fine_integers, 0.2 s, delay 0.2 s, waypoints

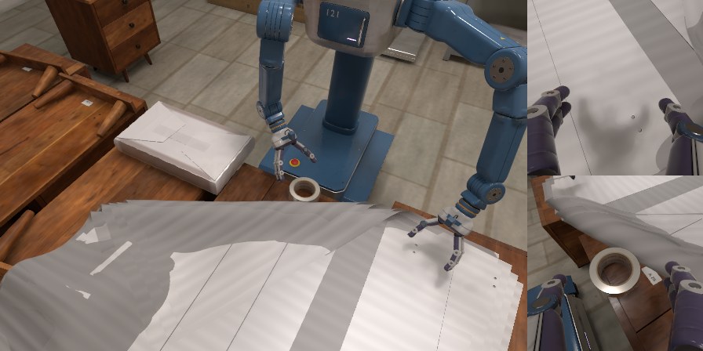R 455 6 116, 34 66 -67, 89 -46 0, 126, tips 0 -75 146, 12 74 147, -12 74 146. L 543 492 98, 54 -23 -81, -48 -88 -7, 119, tips 0 69 146, 12 -68 147, -12 -68 146. Camera 1233 292 1056, -56 -30 -77, -47 88 0
45491,632,11606,-21657,-13232,-9624,12610,0,-7505,14561,1152,7389,14674,-1151,7414,14635,54347,49211,9813,28038,-7449,9391,11950,0,6859,14597,1152,-6794,14694,-1152,-6808,14612

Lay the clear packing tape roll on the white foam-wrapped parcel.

45497,582,11648,-21736,-13213,-9684,12610,0,-7460,14567,1151,7381,14681,-1152,7333,14646,53016,49601,13744,27874,-7185,9934,11938,0,6857,14590,1151,-6787,14701,-1151,-6817,14604
